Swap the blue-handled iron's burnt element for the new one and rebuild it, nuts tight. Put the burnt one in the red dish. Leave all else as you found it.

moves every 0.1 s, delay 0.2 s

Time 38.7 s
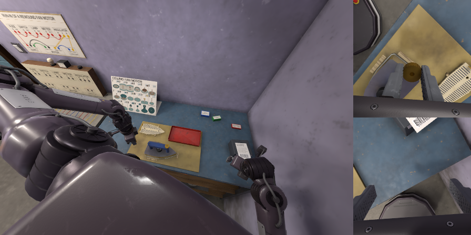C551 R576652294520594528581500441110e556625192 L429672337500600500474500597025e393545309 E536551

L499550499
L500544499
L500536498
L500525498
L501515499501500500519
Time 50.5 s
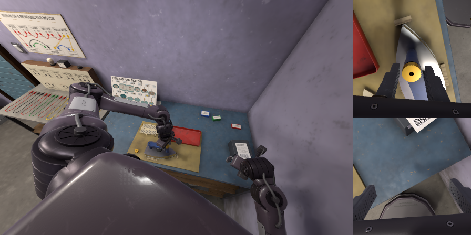C551 R575652294520594528581500441110e556625192 L483677333500600500432500427036e418570330 E536551

L500499498
hold
L500499498500496501500
L500499498500476501500
L500499498500455500500
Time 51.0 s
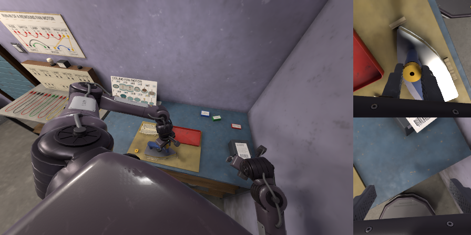C551 R575652294520594528581500441110e556625192 L483677333500600500430501429026e418570329 E536551

L500499498500446500500
L500499498500445500500
L500499498500445500500
L500499498500444500500e500501500
L500499498500444499500
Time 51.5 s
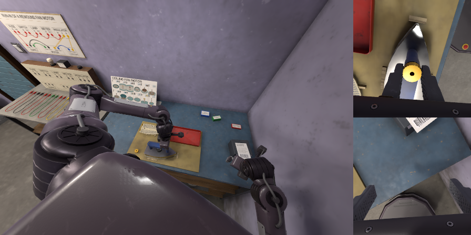C551 R575652294520594528581500441110e556625192 L483677333500600500509500400026e417573328 E536551

L500499498500444499500
L500499498500444500500
L500499498500444500500
L500499498500444499500
L500499498500444499500
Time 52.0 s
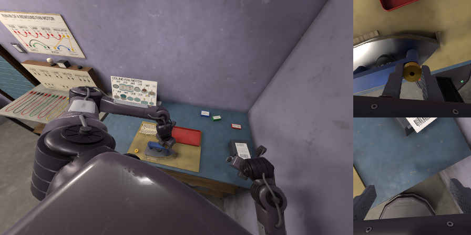C551 R575652294520594528581500441110e556625192 L483677333500600501592500460026e417574327 E536551

L500499498500445499500
L500499498500445499500e500502499
L500499498500444499500
L500499498500444499500
L500499498500444499500
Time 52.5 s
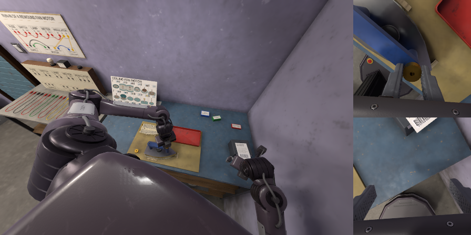C551 R575652294520594528581500441110e556625192 L483677333500600500580500560026e416576326 E536551

L500499498500444500500
L500499498500444500500
L500499498500444500500
L500499498500444500500e501502500
L500499498500445500500
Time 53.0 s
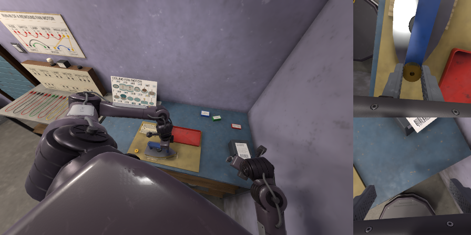C551 R575652294520594528581500441110e556625192 L483677333500600500485500599026e415578324 E536551

L500499498500445499500
L500499498500444499500
L500499498500444500500
L500499498500448500510
L500499498500468500500
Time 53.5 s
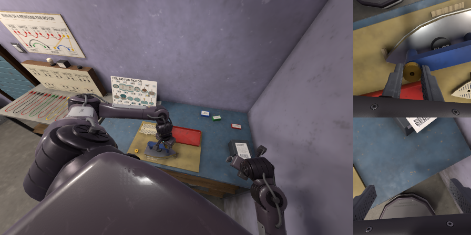C551 R575652294520594528581500441110e556625192 L483676333500600500407500536026e414580323 E536551

L500499498500489500500
hold
hold
hold
hold
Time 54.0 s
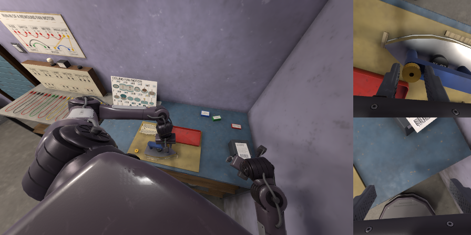C551 R575652294520594528581500441110e556625192 L483676333500600500400500497036e414581323 E536551

hold
L501499500
hold
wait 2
L500499498500523500500
L500499498500547500500
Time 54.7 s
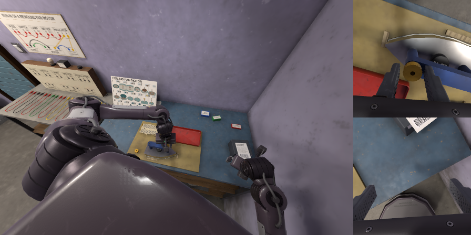C551 R575652294520594528581500441110e556625192 L483676333500600500400500497036e415581323 E536551

L500499499500555500500e502494505
L500500499500556500500
L501499499500556500500
L500499498500556500500
L500499498501556500500
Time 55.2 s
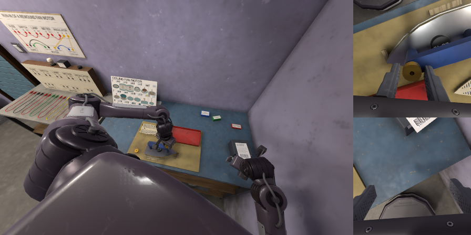C551 R575652294520594528581500441110e556625192 L483677333500600500434500575036e415578325 E536551

L500499499501555500500
L500499499500555500500
L500499499500556500500
L500499499500556500500e503495504
L500499498501556500500
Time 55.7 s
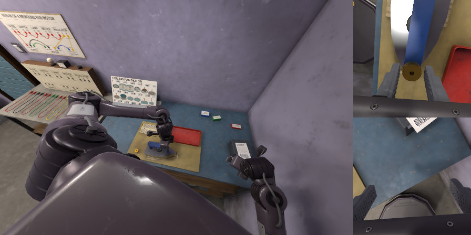C551 R575652294520594528581500441110e556625192 L483676333500600500534500594036e415577326 E536551

L500499499501556500500
L500500498500556501500
L500499499500556500500
L500499499500555500500
L500499499501555500500
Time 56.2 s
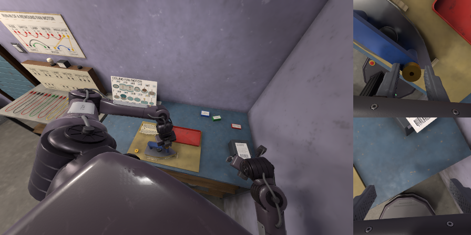C551 R575652294520594528581500441110e556625192 L483677333500600500599500516036e416575327 E536551

L501500498500556500500e504496504
L501499499500556500500
L500499499500556500500
L500499498500556500500
L500499498500555500500
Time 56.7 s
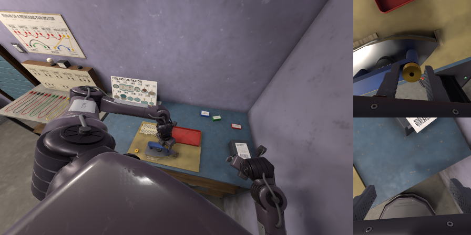C551 R575652294520594528581500441110e556625192 L483677333500600500562500421036e417573328 E536551

L500499499501555500500
L500499499501556500500
L500499499500556500500
L500499498500552500464e504495504
L500499499500532500500
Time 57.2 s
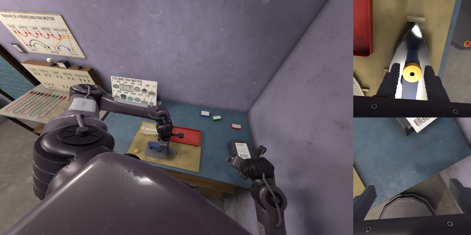C551 R575652294520594528581500441110e556625192 L483677333500600501461501408036e418571329 E536551

L501499499500511500500
hold
hold
hold
L501499499500496500500
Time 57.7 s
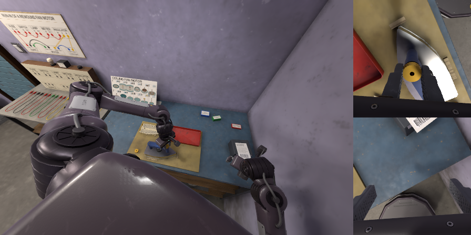C551 R575652294520594528581500441110e556625192 L483676333500600500429500430025e418570330 E536551

L501499499500476500500
L501499499500455500500
L501499499500446500500
L501499499500444500500
L501499499500443500500
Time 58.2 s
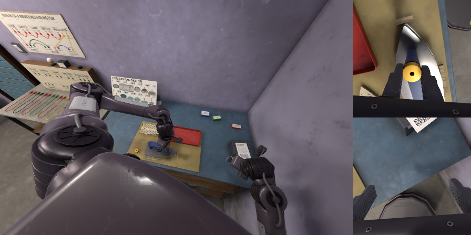C551 R576652294520594528581500441110e556625192 L483676333500600500467500406025e418571329 E536551

L501499499500444500500
L501499499500445500500
L501499499500444500500
L501499499501444500500
L501499499501444500500e501501500
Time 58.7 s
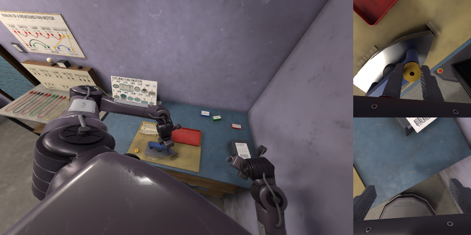C551 R576652294520594528581500441110e556625192 L483676333500600500567500425025e417573328 E536551

L501499499500444500500
L501499499500444500500
L501499499501444500500
L501499499501444500500
L501499499500444500500
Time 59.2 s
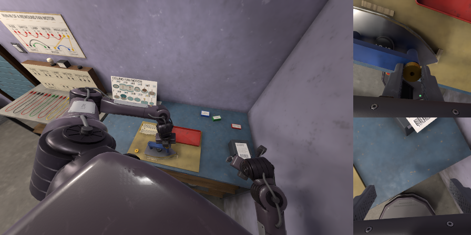C551 R576652294520594528581500441110e556625192 L483676333500600500597500522025e417575327 E536551

L501499499500444499500
L501499499500444499500
L501499499500445500500
L501499499501445500500e501502500
L501499499501444500500
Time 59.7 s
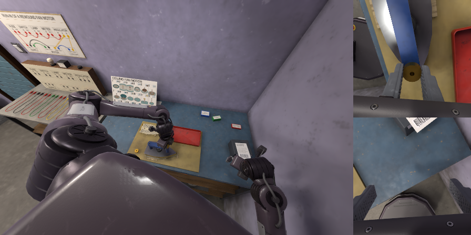C551 R576652294520594528581500441110e556625192 L483676333500600500528500596025e416577325 E536551

L501499499500444500500
L501499499500444499500
L501499499500444499500
L501499499500444500500
L501499499500444500500
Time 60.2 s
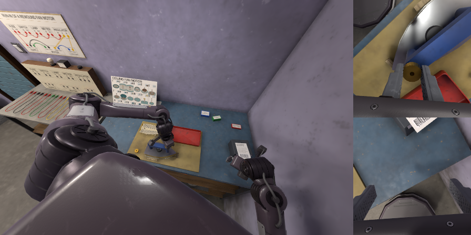C551 R576652294520594528581500441110e556625192 L483676333500600500438500578025e415578324 E536551

L501499499500448500511
L501499499501468500500
L501499499501489500500
hold
L500500499500500500500
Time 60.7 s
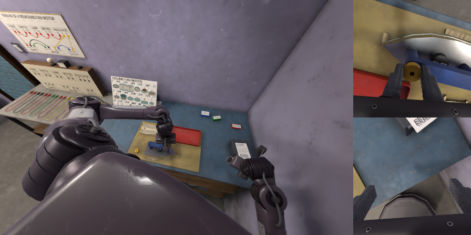C551 R576652294520594528581500441110e556625192 L483676333500600500400500497026e415581323 E536551

hold
hold
L499499498
hold
hold
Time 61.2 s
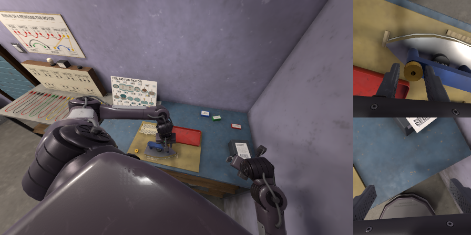C551 R575652294520594528581500441110e556625192 L483676333500600500400500497036e414581323 E536551

L500499498500524500500e502495504
L500499498500548500500
L500499499500555500500
L501499499500555500500
L500499499501556500500
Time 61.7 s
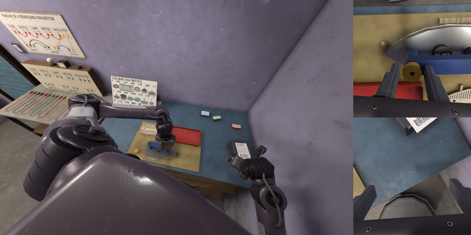C551 R575652294520594528581500441110e556625192 L483676333500600500414500551036e415579324 E536551

L500499499501556500500
L500499499500556500500
L500499498500556501500
L500499499501556500500
L500499498500555500500
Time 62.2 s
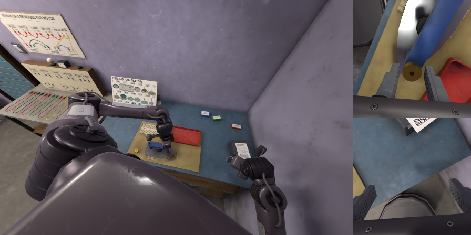C551 R575652294520594528581500441110e556625192 L483676333500600500503500600036e415577325 E536551

L500499498500555500500e504494505
L501499499500556500500
L500499499501556500500
L500500498501556500500
L500499499500556500500
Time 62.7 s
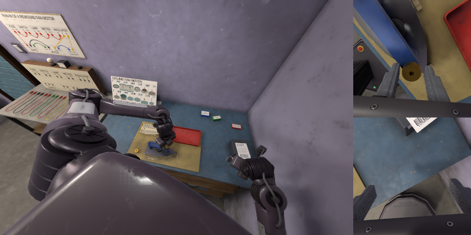C551 R575652294520594528581500441110e556625192 L483676333500600500589500546036e416575327 E536551

L500499499500555500500
L500499498500555500500
L500499499501556500500
L500499499501556500500
L500499498500556500500
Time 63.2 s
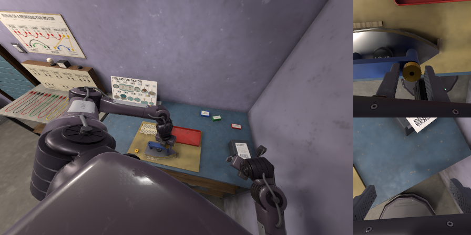C551 R575652294520594528581500441110e556625192 L483676333500600500583500445036e416573328 E536551

L500499498500556500500
L501499499500556500500e505495505
L500500499500556501500
L500499499501555500500
L500499498500556500500
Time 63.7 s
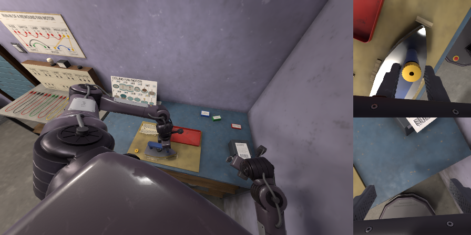C551 R575652294520594528581500441110e556625192 L483676333500600500503500400036e417571329 E536551

L500499498500552500464
L501499499500532500500
L500499499500511500500
hold
hold
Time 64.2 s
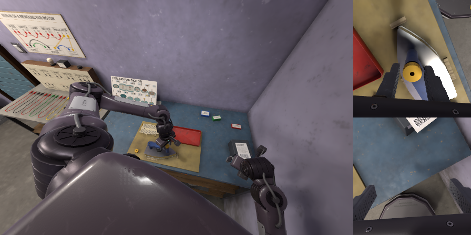C551 R575652294520594528581500441110e556625192 L483676333500600500429500430036e418570330 E536551

hold
L500500499500496500500
L500500499500476500500
L500499499500455500500
L500499499500446500500
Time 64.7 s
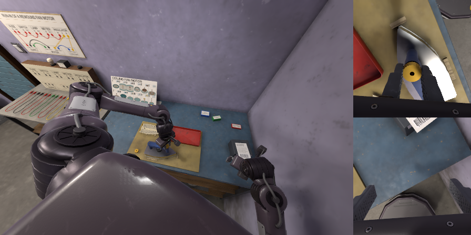C551 R575652294520594528581500441110e556625192 L483676333500600500440500420026e418570330 E536551

L500500498500444500500
L500499498500444500500
L500499498500445500500e501501500
L500499498500444500500
L500499498500444500500
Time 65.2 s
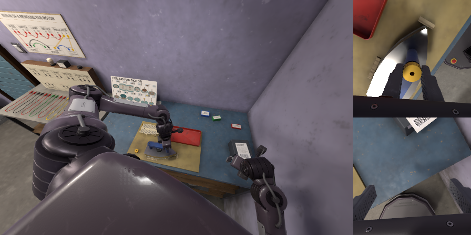C551 R575652294520594528581500441110e556625192 L483676333500600500540500408026e417572328 E536551

L500499498500444500500
L500500498500444500500
L500500498500445500500
L500499498500445500500
L501499498500444500500
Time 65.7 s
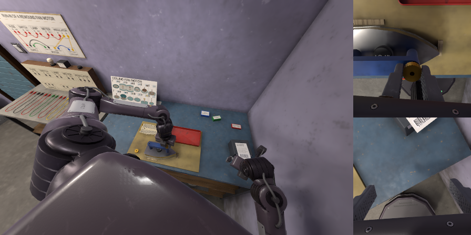C551 R575652294520594528581500441110e556625192 L483676333500600500600500490026e416574327 E536551

L501499498500444500500
L500499498500444500500
L500500498500444500500e500501500
L500500499500444500500
L500499499500444500500
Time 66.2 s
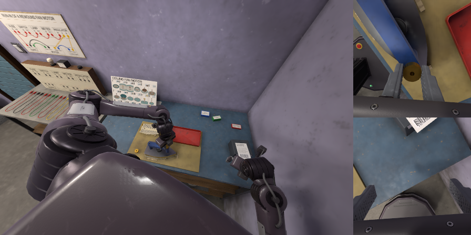C551 R575652294520594528581500441110e556625192 L483676333500600500557500582026e416576326 E536551

L500499499500444500500
L501499499500444500500
L501499499501444500500
L501500499501444500500
L500500499500444500500
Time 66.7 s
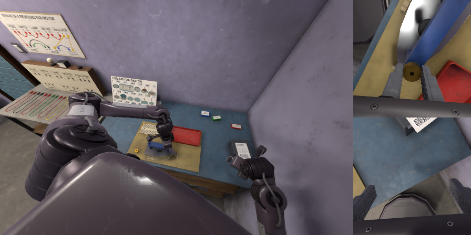C551 R575652294520594528581500441110e556625192 L483676333500600500455500590026e415578325 E536551

L500499499500444500500
L500499499501444500500e500502499
L500499499501448500510
L500499499500468500500
L500500499500489500500
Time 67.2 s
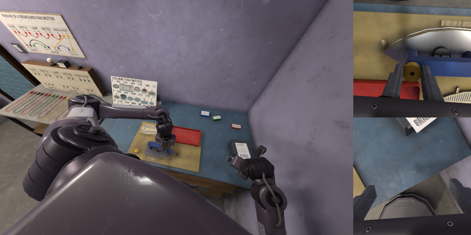C551 R575652294520594528581500441110e556625192 L483676333500600500400500507026e414580323 E536551

hold
L501499498
hold
hold
hold
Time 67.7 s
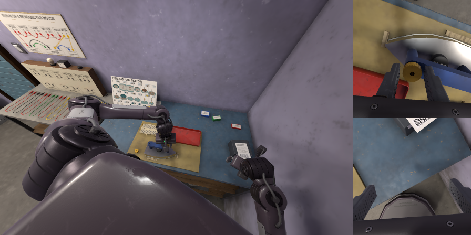C551 R575652294520594528581500441110e556625192 L483676333500600500400500497036e415580323 E536551

L500499499500524500500
L500499499500547500500
L500500499500555500500
L500500498500556500500
L500499498501556500500
L500499499501556500500e502494504
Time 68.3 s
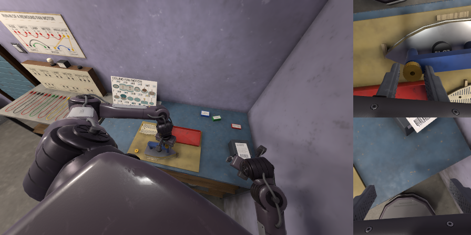C551 R575652294520594528581500441110e556625192 L483676333500600500420500560036e415579324 E536551

L500499499500556500500
L500499499500555500500
L500499499500555500500
L500499499500556500500
L500499499501556500500
